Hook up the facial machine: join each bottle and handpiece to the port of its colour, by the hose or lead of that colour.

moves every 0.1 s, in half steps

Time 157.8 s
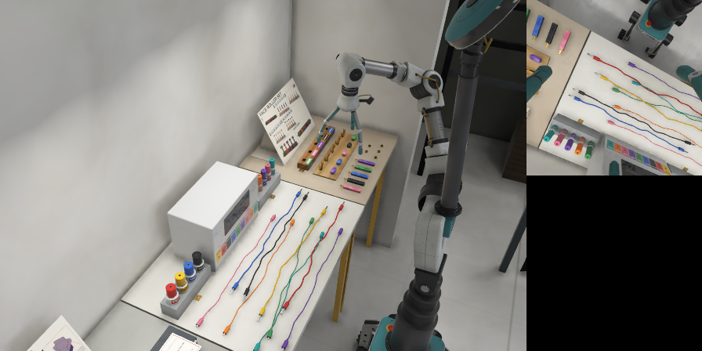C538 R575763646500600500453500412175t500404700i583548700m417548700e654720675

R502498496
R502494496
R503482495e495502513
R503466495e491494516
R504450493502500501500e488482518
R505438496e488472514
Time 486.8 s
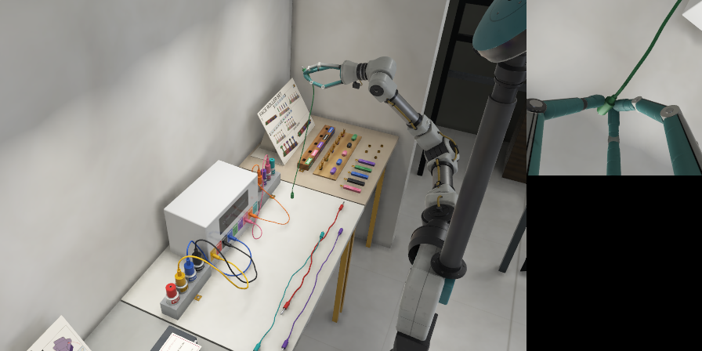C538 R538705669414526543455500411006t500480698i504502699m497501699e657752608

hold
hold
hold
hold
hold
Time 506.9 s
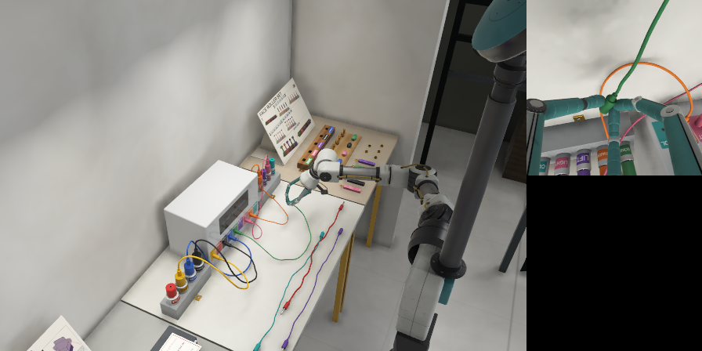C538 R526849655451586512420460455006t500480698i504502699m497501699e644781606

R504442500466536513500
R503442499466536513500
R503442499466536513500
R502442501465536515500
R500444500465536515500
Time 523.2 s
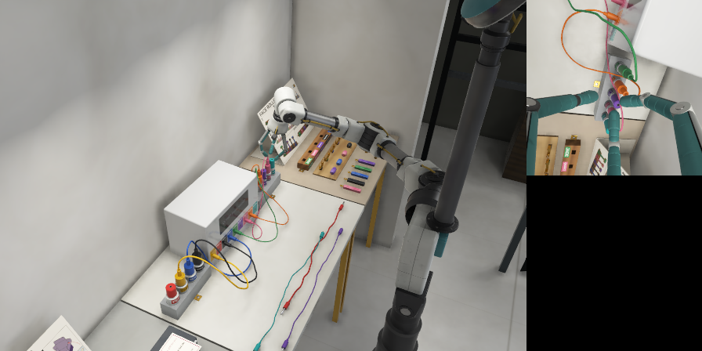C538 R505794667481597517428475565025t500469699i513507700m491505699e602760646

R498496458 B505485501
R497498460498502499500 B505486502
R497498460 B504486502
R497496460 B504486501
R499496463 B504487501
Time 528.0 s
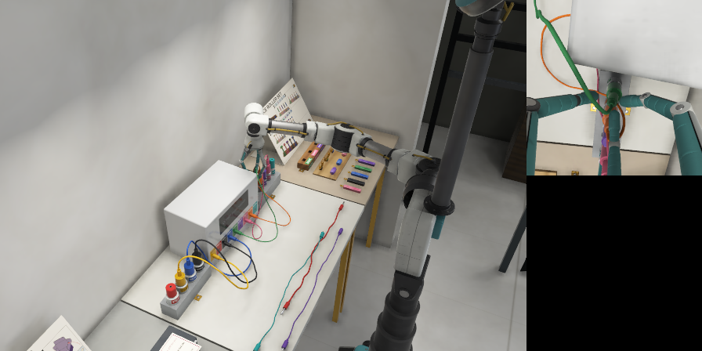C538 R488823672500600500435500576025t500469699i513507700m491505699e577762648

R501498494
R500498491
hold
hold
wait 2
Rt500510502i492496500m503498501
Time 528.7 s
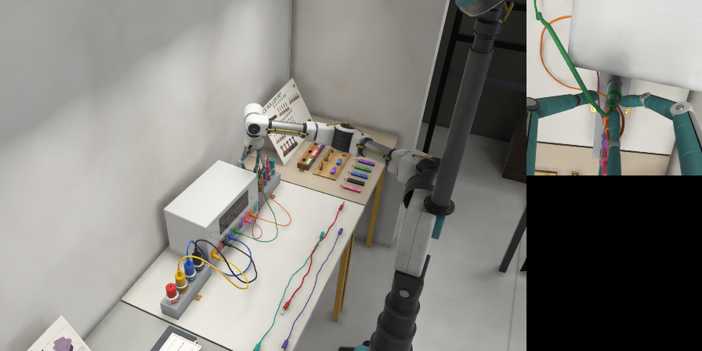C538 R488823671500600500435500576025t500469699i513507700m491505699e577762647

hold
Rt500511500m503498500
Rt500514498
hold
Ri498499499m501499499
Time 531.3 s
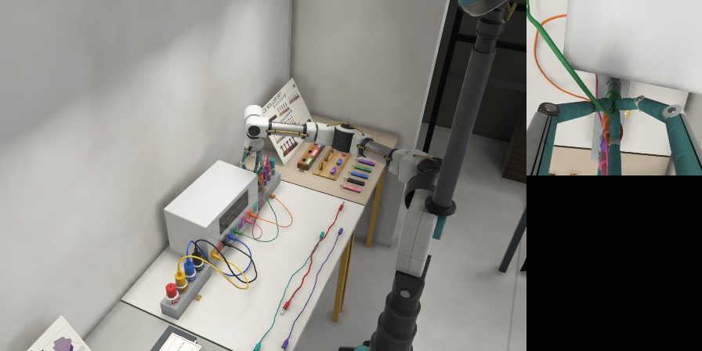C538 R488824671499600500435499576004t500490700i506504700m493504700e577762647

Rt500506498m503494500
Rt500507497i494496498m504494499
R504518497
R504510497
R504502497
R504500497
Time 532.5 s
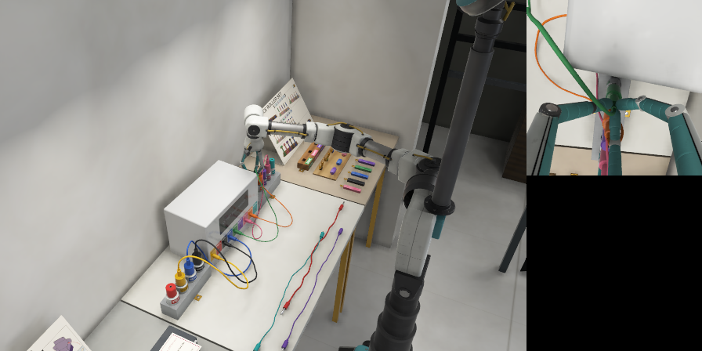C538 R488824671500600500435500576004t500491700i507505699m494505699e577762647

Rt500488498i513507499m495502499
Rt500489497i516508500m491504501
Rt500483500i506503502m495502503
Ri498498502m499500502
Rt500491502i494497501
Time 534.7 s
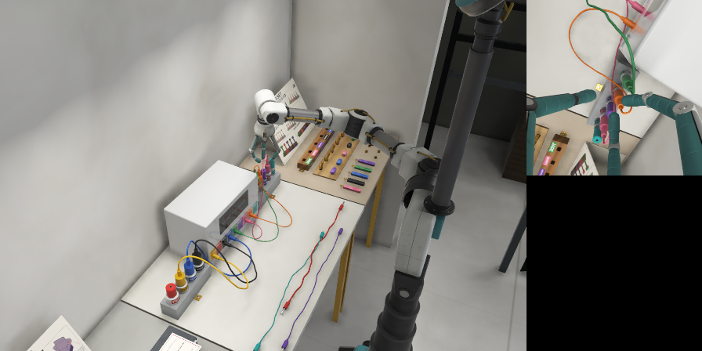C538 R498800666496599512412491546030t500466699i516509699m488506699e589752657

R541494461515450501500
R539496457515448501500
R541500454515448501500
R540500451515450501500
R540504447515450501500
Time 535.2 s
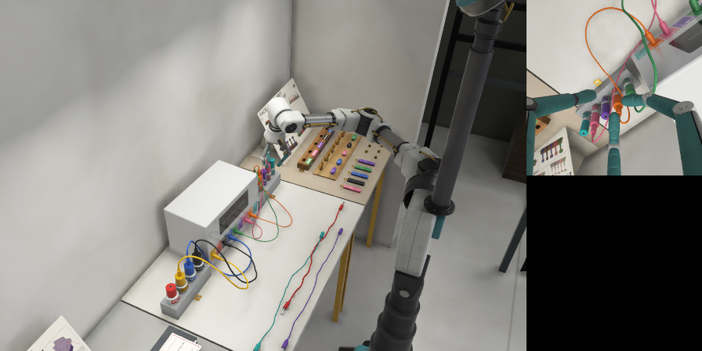C538 R505800658489597520402486511030t500466699i516509699m488506699e599753662

R539506444515450501500
R539510441516450500500
R539512441518448501500
R536512442517448502500e538502514
R535512444515448501500e544506515
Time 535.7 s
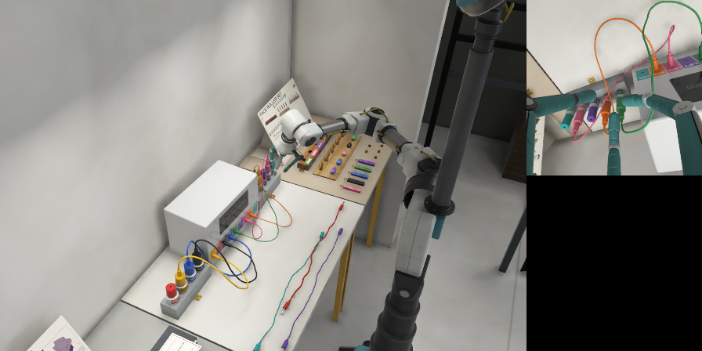C538 R512802648480594526404486475030t500466699i516509699m488506699e607755666

R535510444515450501500e543504514
R534510446515450501500
R532512445515450501500
R533512447515450501500
R533512447515450501500
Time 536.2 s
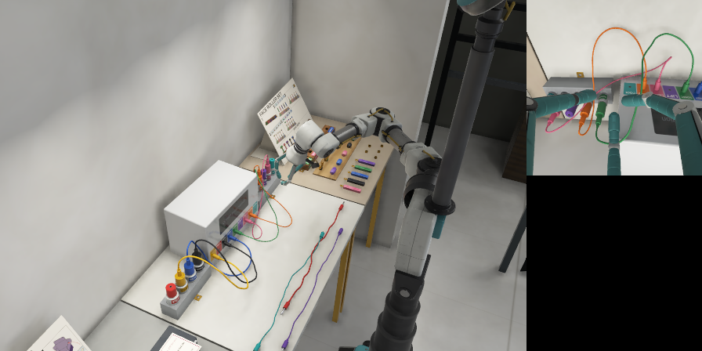C538 R518805638469591527419489443030t500466699i516509699m488506699e614756668

R533512447515450501500
R533512447517450502500
R531512446515450501500
R531510451515454501500
R525508457513458500500
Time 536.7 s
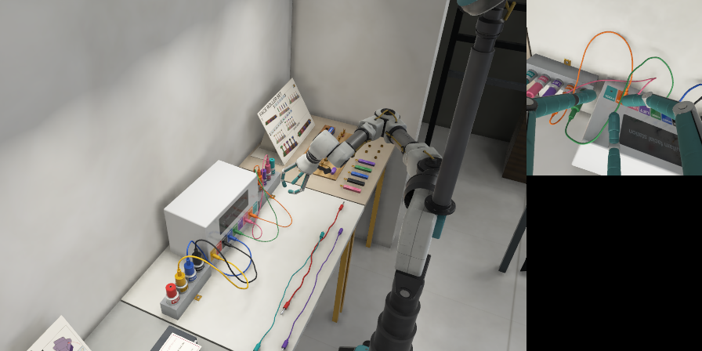C538 R523807628459588525442496419030t500466699i516509699m488506699e620758669

R522506464511466501500
R517506473509472500500
R511502479
R507500488
hold
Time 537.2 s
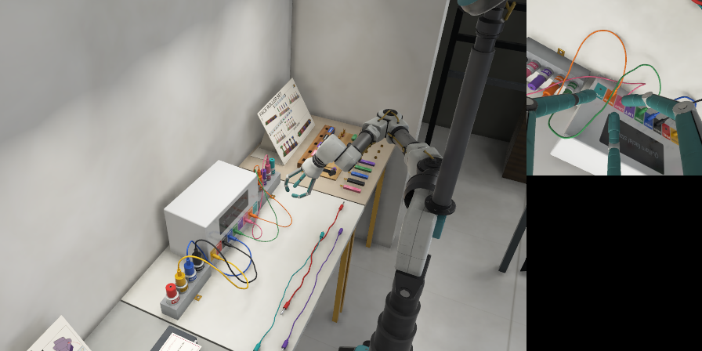C538 R525808624455587522455500411030t500466699i516509699m488506699e623759670

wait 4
R499498497
hold
R499498497
hold
hold
Ri490494500m506497500
hold
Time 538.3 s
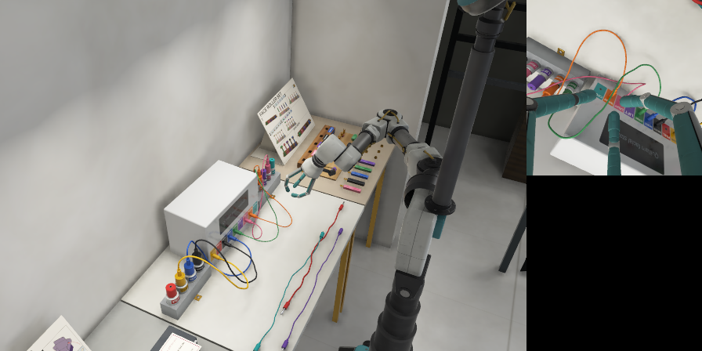C538 R525808624455587522455500411024t500466699i510506700m491505700e623759670

hold
hold
hold
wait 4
B499503500
B497512500
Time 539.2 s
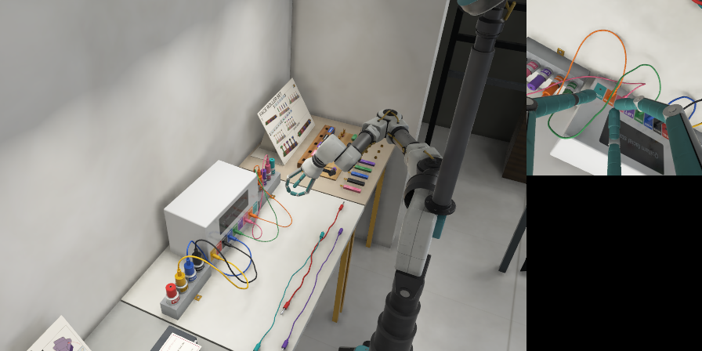C538 R525808624455587522455500411019t500466699i506503700m494504699e623759669

B494525500
B490538499
B487549499
B485557500
B484561500
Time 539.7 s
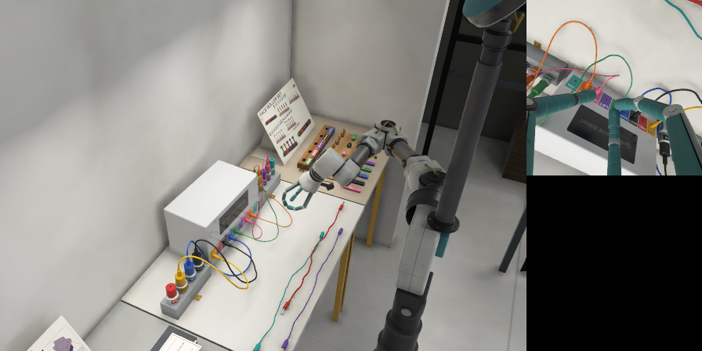C538 R520808600455587522455500411019t500466699i506503700m494504699e616759648

B484562499
B484559499
B485554499
B487546500
B491536500
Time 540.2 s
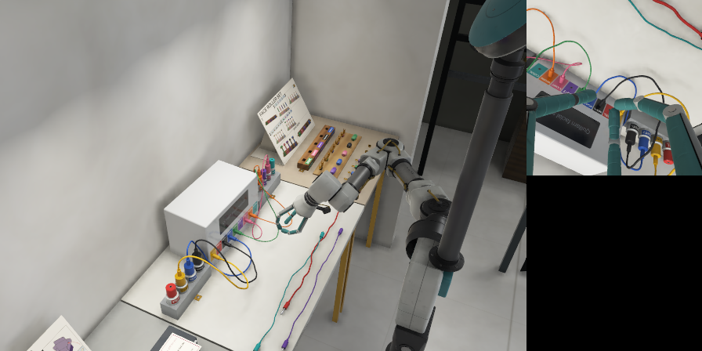C538 R514808570456587523455500411019t500466699i506503700m494504699e613759618

B494524500
B497512500
hold
hold
hold
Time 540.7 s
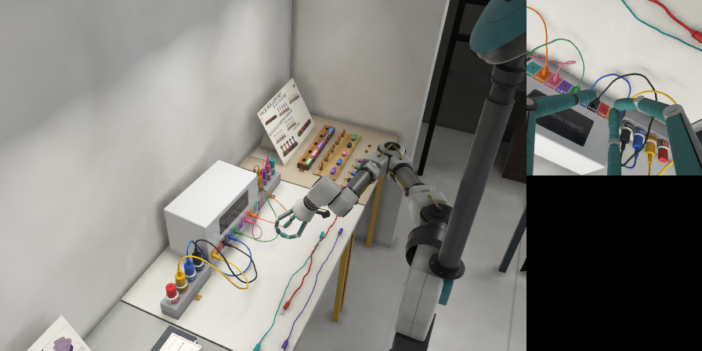C538 R514808567456587523455500411019t500466699i506503700m494504699e613759612

hold
hold
hold
R498496492
hold
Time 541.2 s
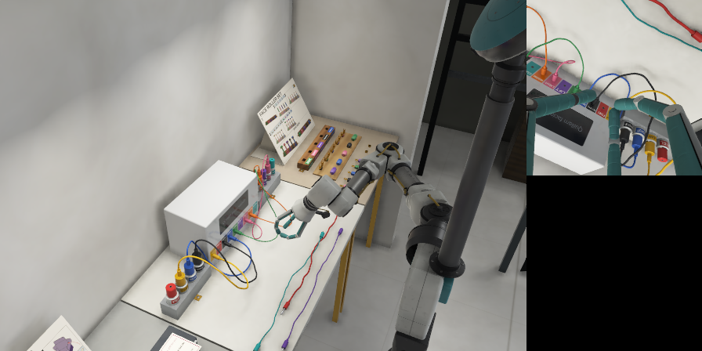C538 R514808566456587523455500411019t500466699i506503700m494504699e611759611

hold
R505508491500488500500
R508520486498474499500
R511534479496456498500
R512544477494444499500
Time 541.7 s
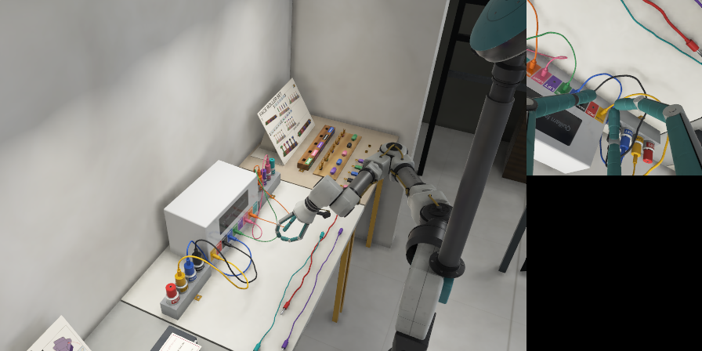C538 R514812564453587515468499405019t500466699i506503700m494504699e615760612

R512552473494436499500
R513554471494430499500
R513558468492426498500
R513560468492424498500
R511562467491424500500
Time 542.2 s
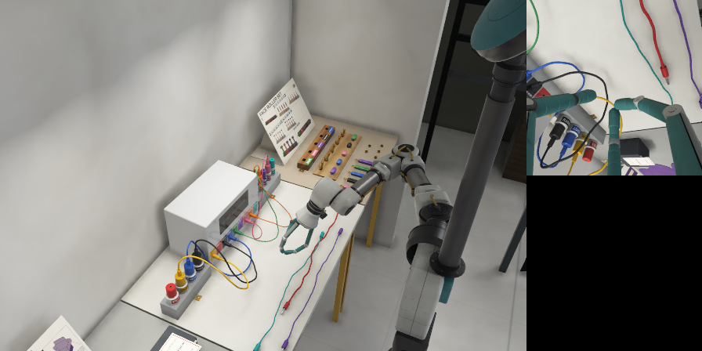C538 R517824557454588488516495401019t500466699i506503700m494504699e627762613

R509562466491424500500
R510564465492424498500
R509566462494424499500e482504499
R510568460494424499500e467508498
R508568459494426499500
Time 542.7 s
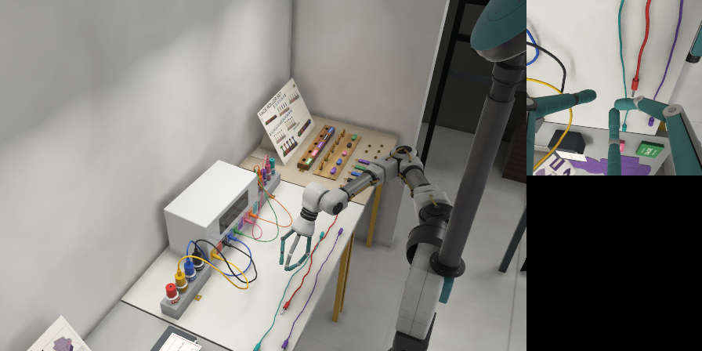C538 R520837549469587463563489423019t500466699i506503700m494504699e626764612

R508566459492426498500
R508566459492430498500
R510570456494446499500
R515574451
R517568452
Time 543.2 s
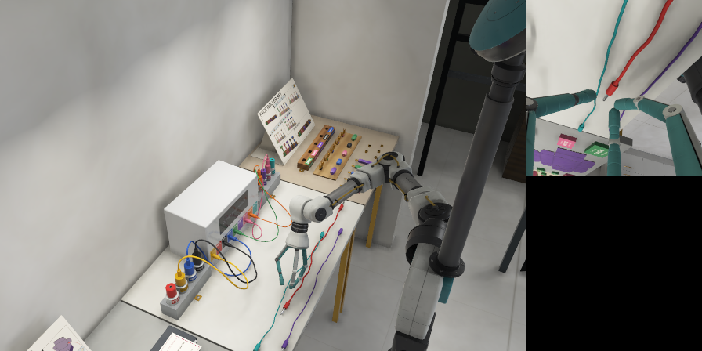C538 R523851540487586450586485452019t500466699i506503700m494504699e616770611

R515558460
R510536473502498501500
hold
R502504492
hold
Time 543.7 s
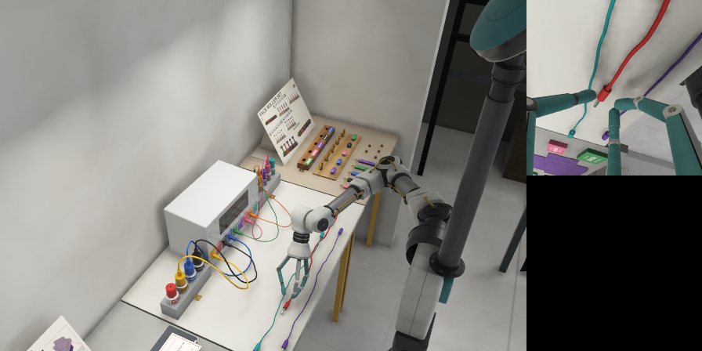C538 R524857536487586450587486453019t500466699i506503700m494504699e614774610

hold
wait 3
R498510487501502503500
R495524479503502506500
R495538472505504507500
R493542471505504507500
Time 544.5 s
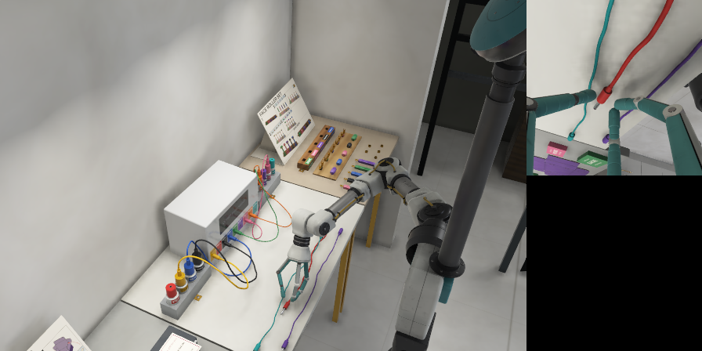C538 R523861534485586451587488452019t500466699i506503700m494504699e614776609

R496540478
R496534486
R498520495501500503500
R500510496
hold
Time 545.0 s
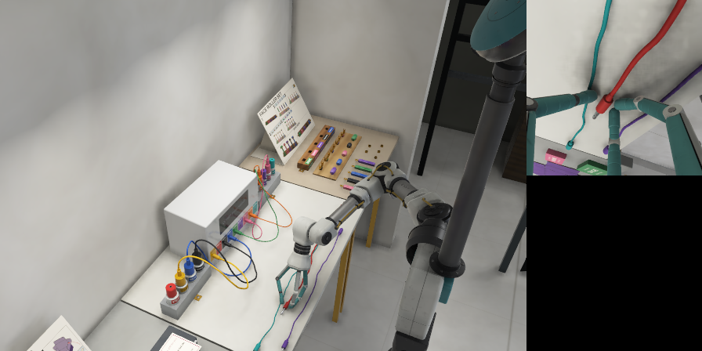C538 R522866531481586453587492451018t500468699i506503699m494504699e613779608

Rt500497502
Rt500496502
Rt500495503i499500500
Rt500502500i497499500m502499500
Rt500506500i496498500m504498500
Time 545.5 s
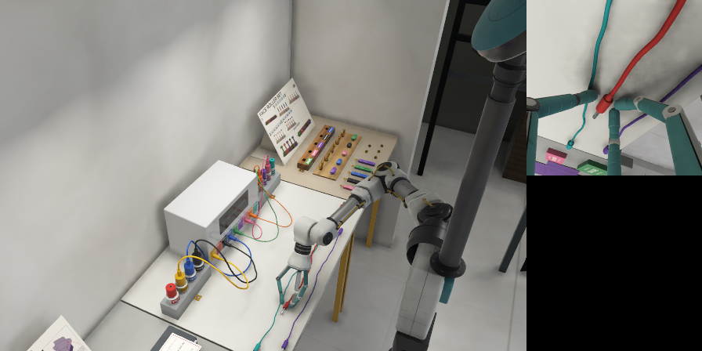C538 R522866532481586453587493451017t500468700i505503700m494503700e613779608

hold
Rt500505500
Rt500505500
Rt500505500
Rt500505500
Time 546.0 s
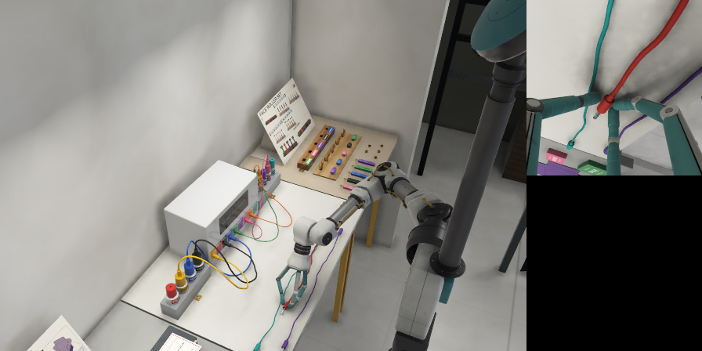C538 R522866532481586453587493451012t500474700i504502700m495502700e613779608

Rt500505500
Rt500505500
Rt500501500i497499499
Rt500512496i483491492m518491492
Rt500525491i469483482m532483482
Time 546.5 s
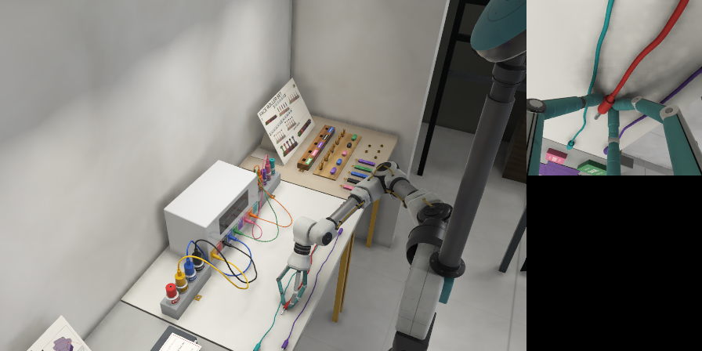C538 R522866531481586453587492451009t500477699i504501700m495501700e613779608

R505498496t500533487i459477473m541478473
R505488496501500498500t500531488i460478474e498484504
R503468495506494501500m540478474e497478505
R500444496515488506500t500526491i464479478m536480478
R501422494523482508500t500519494i471483484m529484484
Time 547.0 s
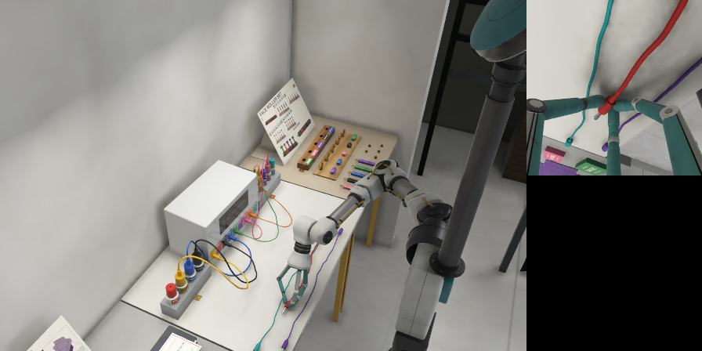C538 R522863531482587455588494453005t500480698i503502699m496501699e612777608

R499404493531476510500
R496394491535472512500t500520494
R491390488538468514500
R480396487541468513500
R465406485541468513500
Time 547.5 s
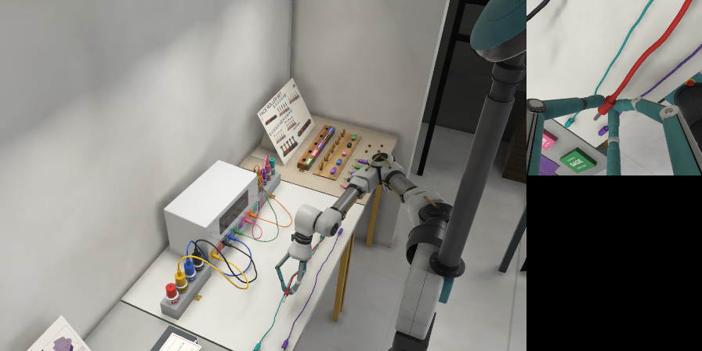C538 R521844531481594472595510470006t500480698i503501699m496501699e605769609

R445420484541468513500e408452477
R429432480540468515500e399456468
R414446479540466515500e396458462
R400456478542466516500
R394464477542468516500
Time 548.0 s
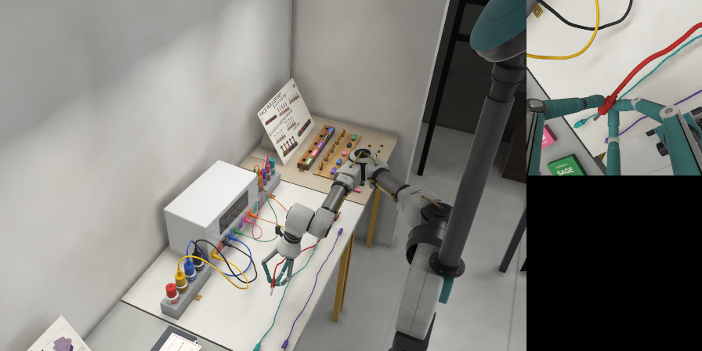C538 R507831529476597494597524497006t500480698i503501699m496501699e585760602

R390466477542468516500
R390466477542468516500
R390468477540468515500
R390468477542468516500
R390470477542468516500
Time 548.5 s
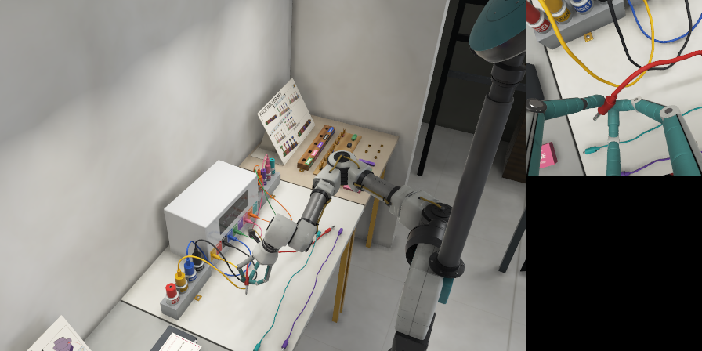C538 R484825527466593514592530526006t500480698i503501699m496501700e565754589

R390468477542466516500
R392470478540466515500
R391468480539466516500
R391472480541468517500
R391472480541468517500
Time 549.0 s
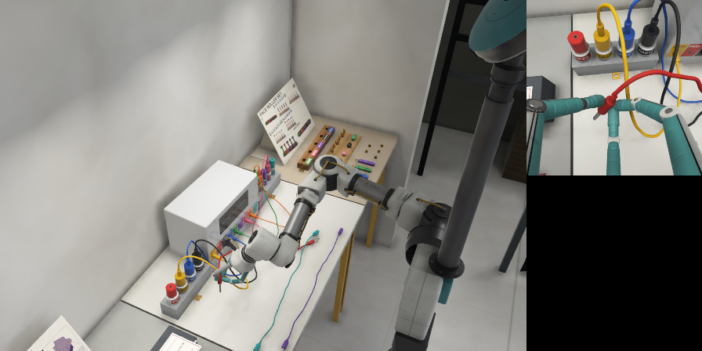C538 R461819524452583528580528554006t500480698i503502699m496501700e552749575

R391474482542468516500
R392478489542466516500
R394486498542466516500
R396494508539466516500
R400504517539468516500
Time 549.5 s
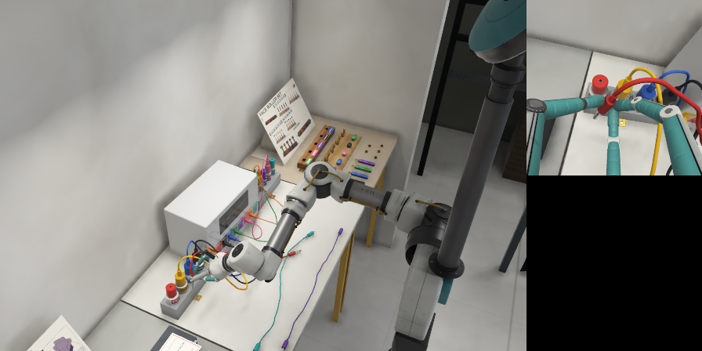C538 R438815523437568537563517576006t500480698i503502699m496501700e544747563

R409512526535470515500t500523492i467481481m533482481
R420516530534472514500t500527490i464479477m537480477
R436516527528476511500t500525491i466480479m535481479
R449512523523482508500t500520494i471483484m530484484
R469508515513488505500
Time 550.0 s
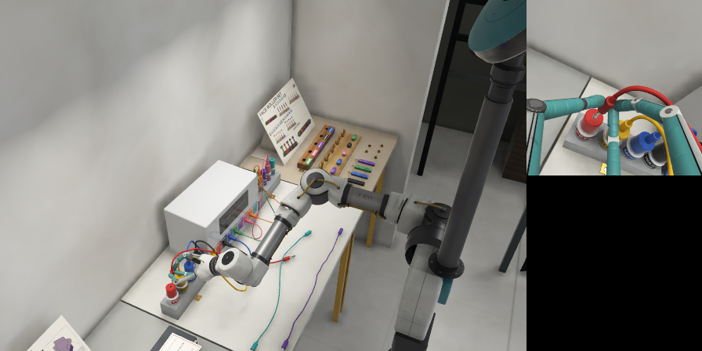C538 R422817529425554538547503588006t500480698i503502699m496501700e542750559

hold
R496500500
hold
hold
hold
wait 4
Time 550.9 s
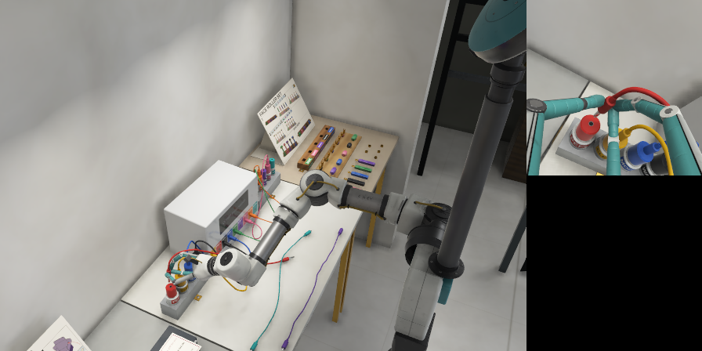C538 R419817530423552537545502589006t500480698i503502699m496501700e542751559

R499500493507500490500
R496504491511500483500
R494510490509500482500
R497518494507500488500
R499522497
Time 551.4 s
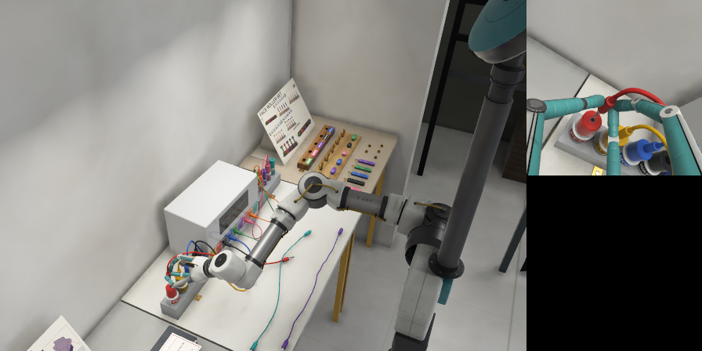C538 R419820529428557540545494589006t500480698i503502699m496501700e540750555

R503524499
R501522498
R502522496
R502524496
R502526496500502500500
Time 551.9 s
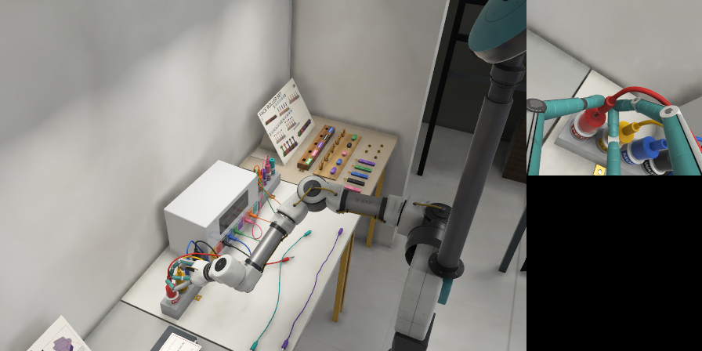C538 R419825530428557540545493589006t500480698i503502699m496501700e539753554

R500530496500516500500
R499530493500526500500
R501530494500512500500t500522493i469482482m531483482
R504530502501488498500t500525491i465480479m535481479
R505526512501466498500t500528490i461478476m538479476
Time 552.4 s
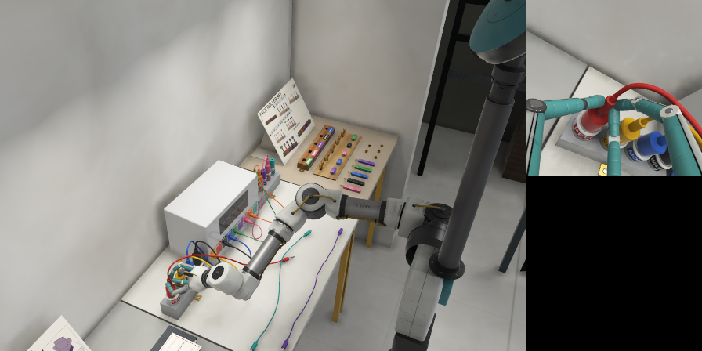C538 R419829529429556543548493587005t500480697i504502700m497501699e538757549

R506528514499458497500t500529489i459477474m539478474
R505530507499480497500
R504530500499510497500
R502532492500534496500
R501534489500540496500m538478475
